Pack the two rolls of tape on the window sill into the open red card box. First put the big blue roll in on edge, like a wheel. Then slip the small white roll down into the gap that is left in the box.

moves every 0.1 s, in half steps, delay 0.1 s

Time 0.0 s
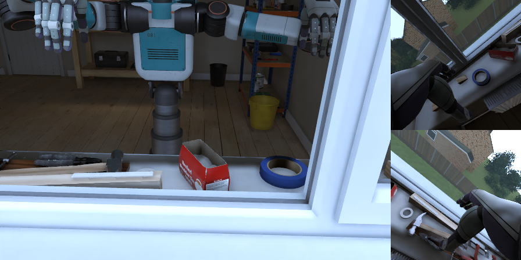C524 R439525416500600500498500400093t515490622i521603619m504605623r487605619l472601598e378515482 L571532449500600500502500600093t515510622i521397619m504395623r487394619l472398598e603534530

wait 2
Li501500500r500508502l500502501
Li502500500m501500500r500536501l501519507
Li502500500m502500500r501558485l504543503
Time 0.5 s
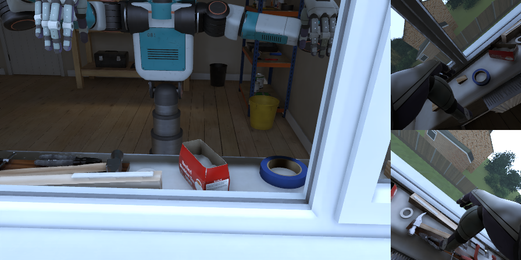C524 R439525416500600500498500400093t515490622i521603619m504605623r487605619l472601598e378515482 L571532449500600500502500600093t515510622i521397619m504395623r488396620l472399599e603534530

Lr503561464l509560482
Lr504539462l509548468
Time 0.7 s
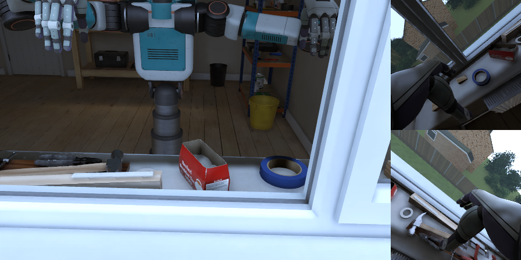C524 R439525416500600500498500400093t515490622i521603619m504605623r487605619l472601598e378515482 L571532449500600500502500600093t515510622i523397619m505395623r487429620l473418605e603534530

Lr503516472
Ll503508483
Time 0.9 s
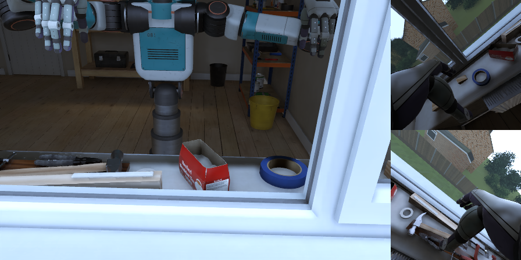C524 R439525416500600500498500400093t515490622i521603619m504605623r487605619l472601598e378515482 L571532449500600500502500600093t515510622i523397619m506395623r490464592l479460588e603534530

hold
Rm500499500 Lr500501498
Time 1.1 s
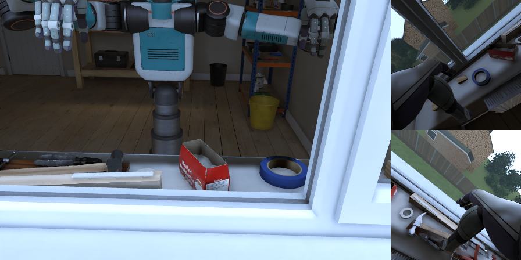C524 R439525416500600500498500400093t515490622i521603619m504605623r487605619l472601598e378515482 L571532449500600500502500600093t515510622i523397619m506395623r491468581l481466574e603534530

Ri498500500m500485501r500493502l500498501 Lr500501498l501500499
Ri496500500m500461494r500464501l501481507
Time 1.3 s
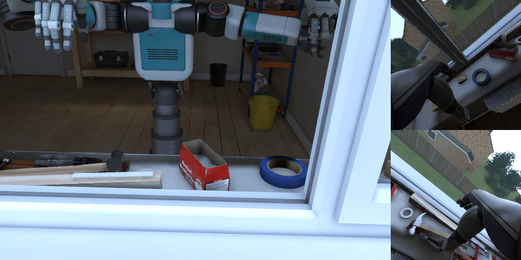C524 R439525416500600500498500400093t515490622i521603619m504605623r487605619l472601598e378515482 L571532449500600500502500600093t515510622i523397619m506395623r491468580l481468571e603534530

Ri495500500m501442477r501442485l504457503 Lr500500499
Rm502449466r503439464l509440482
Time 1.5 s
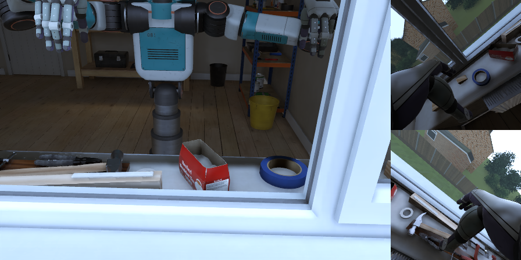C524 R439525416500600500498500400091t515490622i519603619m504588623r487594622l472597601e378515482 L571532449500600500502500600093t515510622i523397619m506395623r491469579l482468571e603534530

Rm502470470r504461462l509452467
Rr503484472l507474470
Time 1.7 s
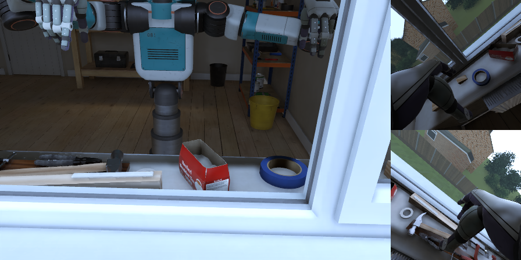C524 R439525416500600500498500400071t515490622i517603619m505548604r488548607l475559602e378515482 L571532449500600500502500600093t515510622i523397619m506395623r491469579l482468571e603534530

Rm501497493r501497489l503492483
Rr500499495l502498495
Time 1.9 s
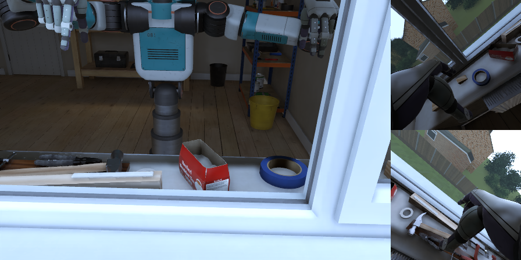C524 R439525416500600500498500400065t515490622i516603619m506537589r491533584l480534577e378515482 L571532449500600500502500600093t515510622i523397619m506395623r491469579l482468571e603534530

R511502502497492503500t500504500i499497501r500499497l501499498 L495508497500498500500t500496500i500503501m500504500
R527506500491478506500t500508500i499494502 L489524490500494500500t500493500i500506502m500507500
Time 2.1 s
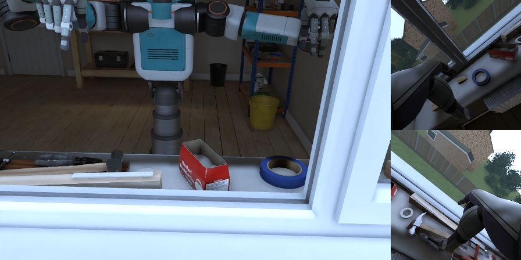C524 R439525416500600500498500400065t515490622i516603619m506537587r491532581l482532572e378515482 L571532449500600500502500600093t515510622i523397619m506395623r491469579l482468571e603534530

R539508499487468507500t500510500i499491503l500500499 L488534486500492500500t500490500i500509503m500510500
R541510498485466508500t500511500i500490503 L488536486500492500500t500489500i500508502m500511500
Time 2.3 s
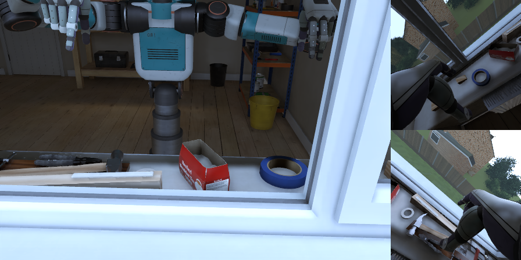C524 R441526416499600498503498400062t515492622i515602619m506537587r491532580l482532571e379515482 L571533448500600500501500600093t515508622i523398620m506397623r491469579l482468571e602535530

R539510501486468510500t500511500i500490502r500500499 L487536487500492500500t500489500i500509502m500511500
R539508501488468509500t500511500i500489502 L485536487500492500500t500489500i500509501m500511500
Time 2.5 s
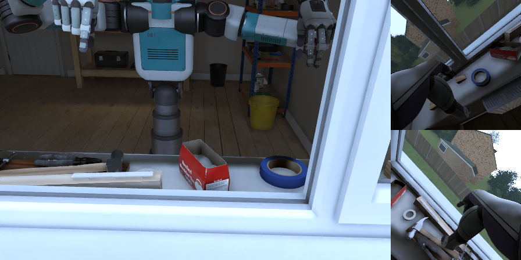C524 R446527415496599491519492402050t515500622i515594621m507537587r491531579l482532570e379517482 L569538446500600500497500600080t515500622i523405622m506405623r491469579l482468571e602536530

R539508501487466507500t500510500i500489501 L487536487500490500500t500490500i500510501m500511500
R537510501485466508500t500507500i500494501 L487536487498490500500t500493500i500511500m500511500
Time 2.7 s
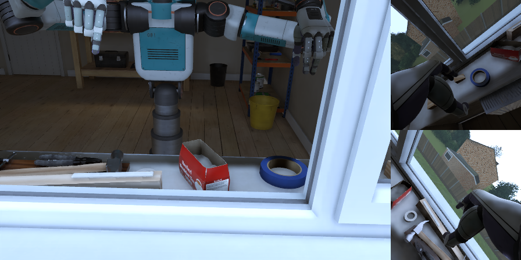C524 R450528415493599487529489405043t515506622i515589622m507537587r491531579l482532570e380518481 L568541445500600500494500600070t515495622i523409622m506410623r491469579l482468571e602538529

R537510501485468508500t500506500i500496500 L486534485498492500500t500494500i500511500m500505500
R539510501487468507500t500504500i500495500 L486534485500492500500t500495500i500504500m500505500
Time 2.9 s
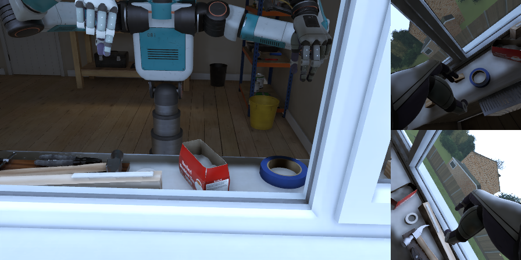C524 R455529415492597479544484412032t515513622i515582623m507537587r491531579l482532570e380520481 L566547443500600500490500599055t515488622i523417623m506419623r491469579l482468571e601539528

R539510499488468509500t500504500i500497500 L487536487500492500500t500494500i500504500m500504500
R539510499486468510500t500499500i500497500e505506497 L487536487500492500500t500501500i500503500r500500499
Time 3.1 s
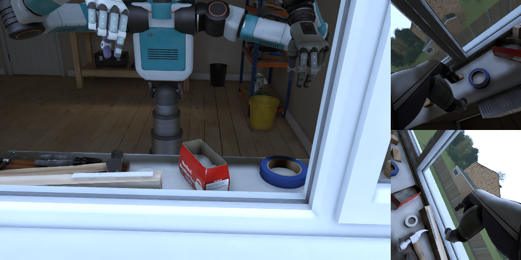C524 R459530415492596473555482419027t515516622i515580623m507537587r491531579l482532570e381521480 L564550441500600500486500599047t515484622i523423623m506422623r491469579l482468571e600541527

R537508501485466508500t500501500e505506497 L487534487500492500500t501488497i500511499m500510498r500501496l501501497
R537508501487466507500t500497500i500499500e505510497 L487536487500492500500t500502500i500501500m501500500r500500499l501500500
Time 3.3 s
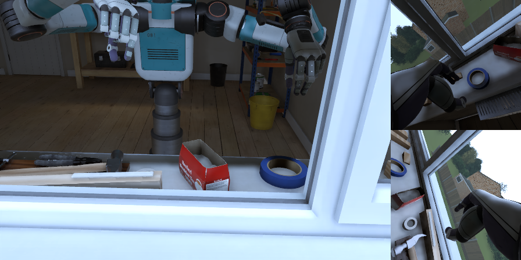C524 R464531414492594467566480427025t515517622i515578623m507536587r491531579l482532570e382522480 L563555439500600500483500599043t515482622i523424623m506425623r491469579l482468571e600544526

R537510499487468507500t500507499i500491500m500499499r500499498l501500499 L487536487500490500500t500499500l500500501
R537510499485468508500t500500499i499500500m499500500r500500499l501500501 L487536487500490500500t499503501
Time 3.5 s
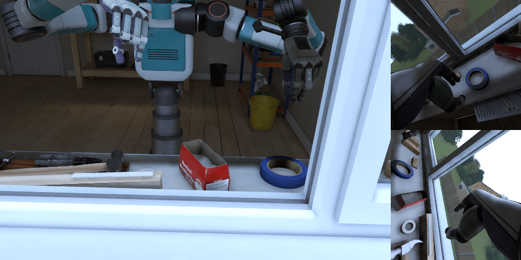C524 R468532414494592462575479438025t515516622i515577623m507536587r491531579l482532570e383523479 L561559438500600500480500598033t516477621i523430623m506429622r492469577l482468569e598546524

R537510499485466508500t500501500i500502500 L487534487500492498500
R537510499488466509500m500500501 L486534485500492500500
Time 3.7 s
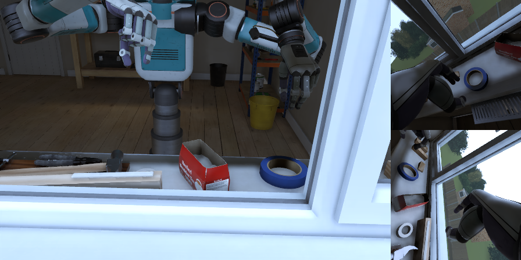C524 R471533414496590457581478446021t515519622i515573623m507536586r491531578l482532570e384524479 L560562437500600500477500597040t515480622i523426623m507426623r492469578l482468570e597548523

R537510499488468509500i500502500 L486536485500492500500
R539510499487468507500 L487536487498492500500
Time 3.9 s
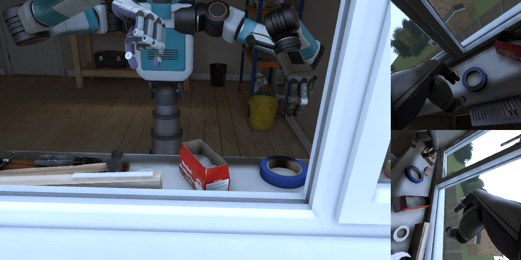C524 R475534414499588452588478458023t515518622i515576623m506536587r491531578l482532570e385525478 L559566435500600500474500597040t515481622i523425623m507425623r492469578l481468571e596551521

R537510499487468507500 L487536487498492500500
R537510499485468508500 L487534487500492500500
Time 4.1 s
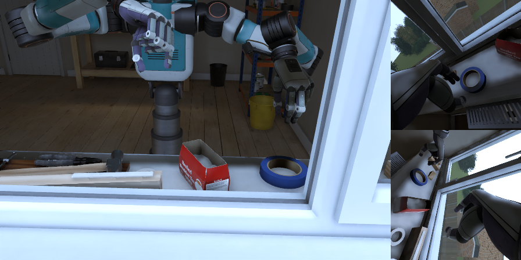C524 R481536413503585447594480474024t515518622i515577623m506536587r491532578l482532570e387526477 L557571433500600500471500596040t515481622i523425623m507425623r492469578l481468571e594553520

R537510499485466508500 L487534487500490500500
R537510499486466510500 L487536487500490500500
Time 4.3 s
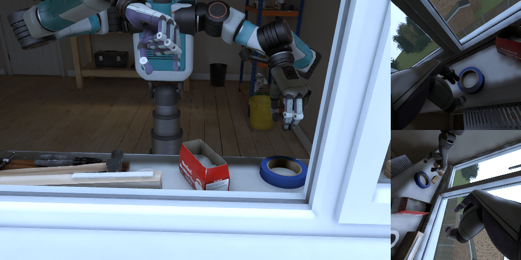C524 R485537413507582443598482487024t515518622i515577623m506536587r491532578l482532570e390527476 L555575431500600500468500595040t515481622i523425623m507425623r492469578l481468571e593556518

R536508497486468510500 L486536485500492500500
R536508497487468507500 L486534485500492498500
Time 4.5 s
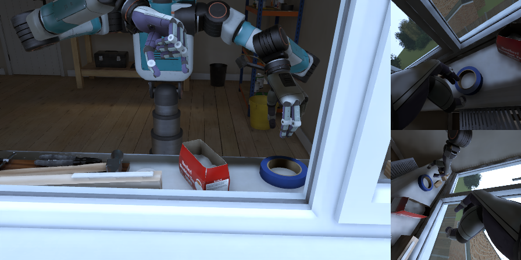C524 R490538413512579440599485501024t515518622i515577623m506536587r491532578l482532570e392528475 L554579430500600500464500593040t515481622i523425623m507425623r492469578l481468571e591558517

R537510499487466507500 L487534487500492500500
R535510500486466510500 L487536487500492500500
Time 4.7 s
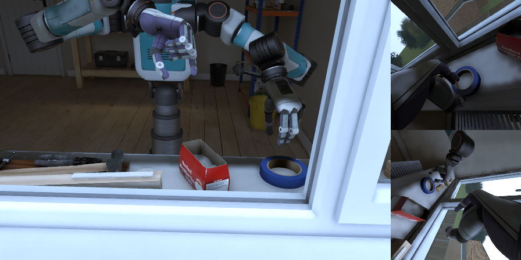C524 R494539412517577438598489514024t515518622i515577623m506536587r491532578l482532570e396529474 L553583428500600500461500592040t515480622i523425623m507425623r492469578l481468571e589561515

R537510499486468510500 L489526490500494500500
R536508497486468510500e537500491 L495510497
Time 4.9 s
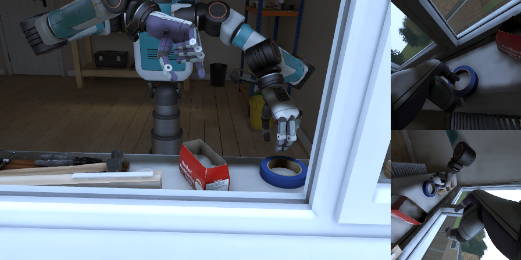C524 R498540412523574437596493527024t515518622i515577623m506536587r491532578l482532570e399530473 L551587426500600500458500591040t515480622i523425623m507425623r492469578l481468571e587563514

R526506498489476507500e529496493 L500500500
hold
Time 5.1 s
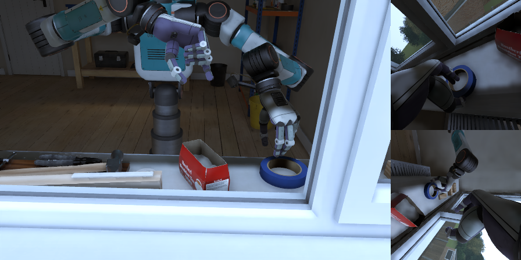C524 R503541411528572436592498539024t515518622i515577623m506536587r491532578l482532570e403530472 L550589426500600500457500590040t515480622i523425623m507425623r492469578l481468571e586564513

R500500502500498500500
hold
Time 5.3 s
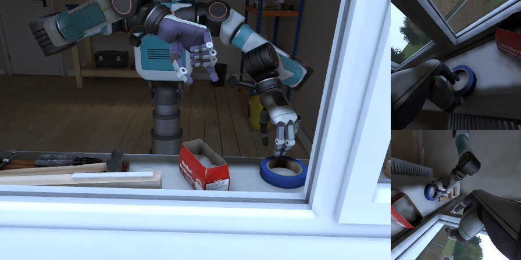C524 R504541411530571436590500543024t515518622i515577623m506536587r491532578l482532570e405530472 L551589426500600500457500590040t515480622i523425623m507425623r492469578l481468571e586564514

hold
hold
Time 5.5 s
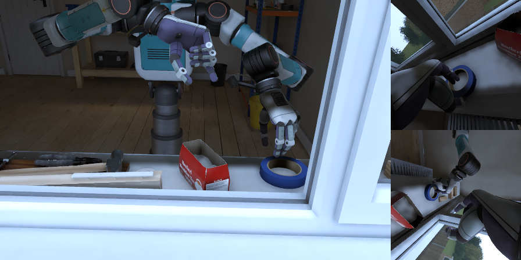C524 R504542411530571436590500543024t515518622i515577623m506536587r491532578l482532570e405530472 L550589426500600500457500590040t515480622i523425623m507425623r492469578l481468571e586564514

hold
R498498500 L500496502
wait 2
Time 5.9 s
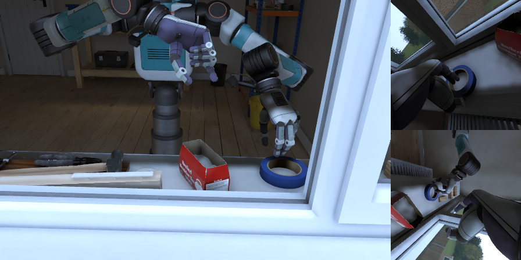C524 R504542411530571436590500543024t515518622i515577623m506536587r491532578l482532570e405530472 L551588426500600500457500590040t515480622i523425623m507425623r492469578l481468571e586564514

hold
L500524500
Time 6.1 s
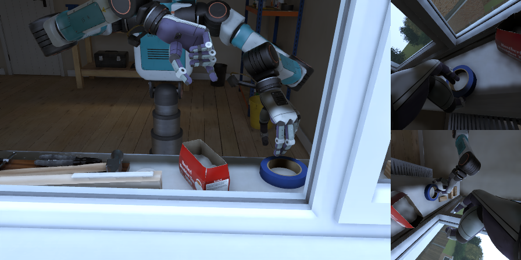C524 R504541411530571436590500543024t515518622i515577623m506536587r491532578l482532570e405530472 L551588426500600500457500590040t515480622i523425623m507425623r492469578l481468571e586564514

L502546500t500497500i500502500m500502500
L502552501i500501500m500501500
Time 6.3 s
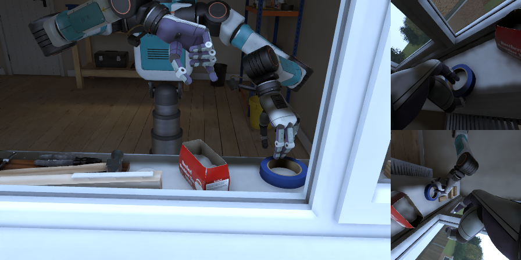C524 R504541411530571436590500543024t515518622i515577623m506536587r491532578l482532570e405530472 L551592426500600500457500590040t515480622i523425623m507425623r492469578l481468571e586564514

L500542502t501491499i500504500m499504499r500500499l501500499
L498524500t500499500i500501500m500502500r499500500l501500500
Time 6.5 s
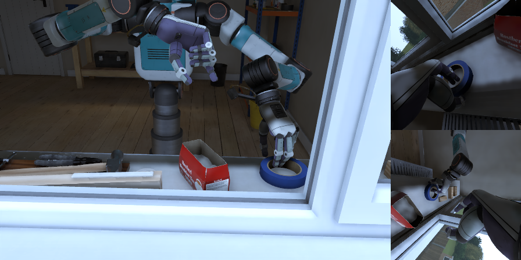C524 R504541411530571436590500543024t515518622i515577623m506536587r491532578l482532570e405530472 L551597426500600500457500590037t515478622i523426623m507426623r492469578l481468571e585566516

L498508500t500497500i500502500m500502500
Lt500490497i500506499m500506499r500501497l501500498
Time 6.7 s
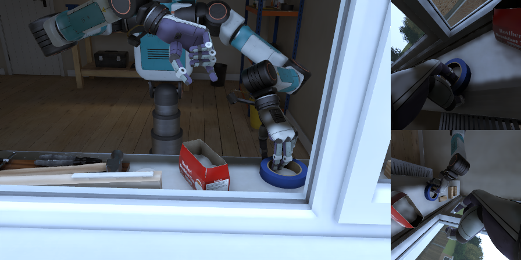C524 R504541411530571436590500543024t515518622i515577623m506536587r491532578l482532570e405530472 L551600426500600500457500590032t516475622i523428623m506428623r491469578l482468570e585567516

Lt500499500i500502500m500501500r501500500l500499501
Lt500499500i500504500m500503500
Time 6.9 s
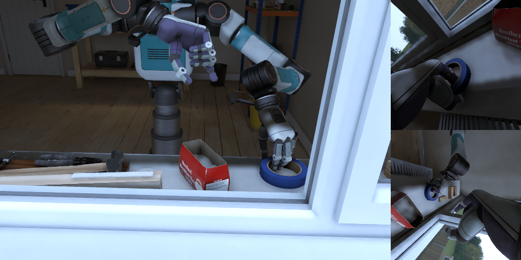C524 R504541411530571436590500543024t515518622i515577623m506536587r491532578l482532570e405530472 L551600426500600500457500590024t515470621i523431623m506431622r491469577l482468569e585567516

Lt500500502m500503501r500500501
Li500504500
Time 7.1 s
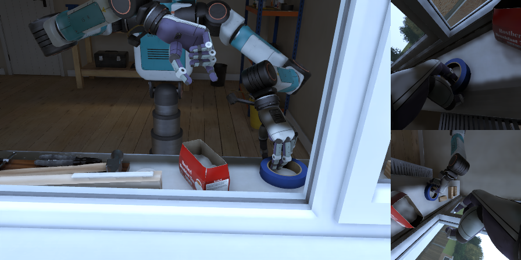C524 R504541411530571436590500543024t515518622i515577623m506536587r491532578l482532570e405530472 L551600426500600500457500590025t515472621i523432623m506431623r492469578l481468571e585567516

Lt500497500i500504500m500505500
Lt500495500i500504500m500505500l501500500
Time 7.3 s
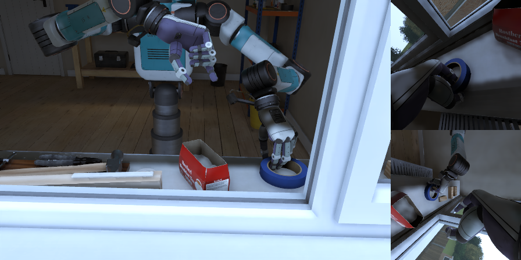C524 R504541411530571436590500543024t515518622i515577623m506536587r491532578l482532570e405530472 L551600426500600500457500590022t515471622i523434623m506434623r492469578l481467571e585567516

Lt499495500i500505500m500505500
Lt500498500i500503500m500505500
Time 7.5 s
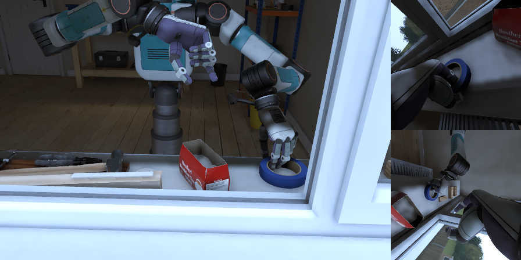C524 R504541411530571436590500543024t515518622i515577623m506536587r491532578l482532570e405530472 L551600426500600500457500590017t515468622i523436623m506437623r491469578l482467571e585567516

Lt500495498m500503499r500500499
Lt501486495i499506499m499506497r500501496l501501497
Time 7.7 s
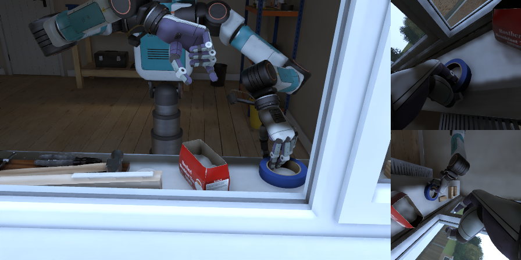C524 R504541411530571436590500543024t515518622i515577623m506536587r491532578l482532570e405530472 L551599426500600500457500590016t515469623i523437623m506438624r492469578l482468571e585567516

Lt503478490i499510497m499509495
Lt503477490i499510497m499510495r500501496l502501496
L500494500498500500500t503477490i499512497m500512495r500501496l502500496
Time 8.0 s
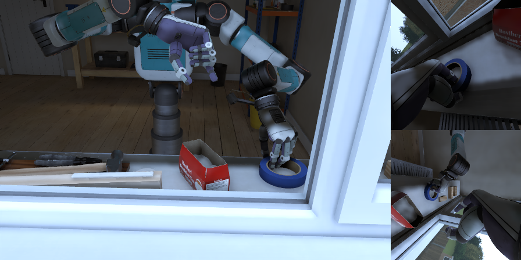C524 R504541411530571436590500543024t515518622i515577623m506536587r491532578l482532570e405530472 L551600426500600500457500590014t515467622i523438623m506438623r492469576l482468568e585567516

L500470502494500510500t502478491i498512497r500501496l502500496
L500446502489500521500r500501496l501501496e522478515
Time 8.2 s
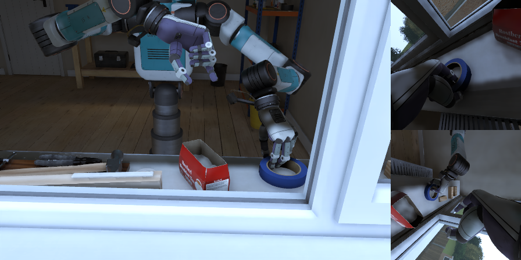C524 R504541411530571436590500543024t515518622i515577623m506536587r491532578l482532570e405530472 L551599426500600500457500590013t516466621i524438623m506438623r492470574l483469566e585567517

L496442501487498530500r500501496l501501496e525478521
L488450501485500532500
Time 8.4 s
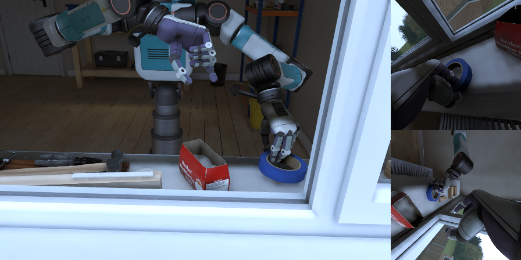C524 R504541411530571436590500543024t515518622i515577623m506536587r491532578l482532570e405530472 L550594426492600496457500590013t515466622i524439623m507438623r492471572l483469563e588565518

L485456499484500535500t504478491r500501496l501500497
L485458499484500535500
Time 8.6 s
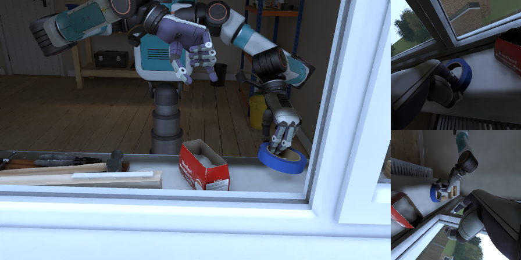C524 R504542411530571436590500543024t515518622i515577623m506536587r491532578l482532570e405530472 L549588425480597490457500590013t515466622i523439623m507438623r492471570l483470561e590564521

L484460500484500535500m498513494r500501496l500500498
L484460500483500533500
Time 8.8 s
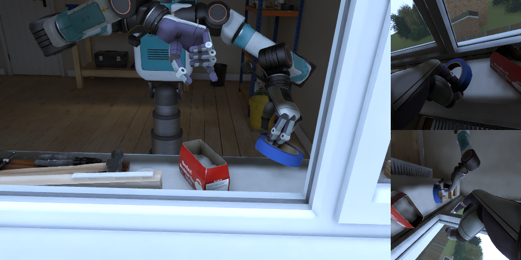C524 R504541411530571436590500543024t515518622i515577623m506536587r491532578l482532570e405530472 L547585425470594486457500590013t515466622i523439623m507438623r492472568l484470560e591563524

L485462499483500533500
L483462498484500535500m499512495r500499497l500499499
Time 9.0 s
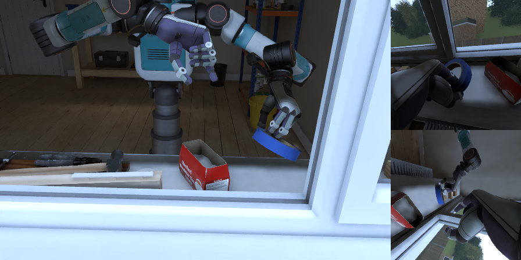C524 R504541411530571436590500543024t515518622i515577623m506536587r491532578l482532570e405530472 L544579425455587479457500590013t515467622i523439623m506439623r492472566l483470558e593564527

L479466497484500535500
L472470496482500535500
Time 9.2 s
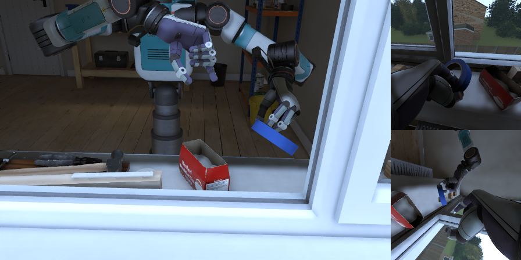C524 R504541411530571436590500543024t515518622i515577623m506536587r491532578l482532570e405530472 L542575424444579473457500590013t515467622i523439623m506439623r492472566l483470557e593565530

L464476496482500535500
L455482494483500533500
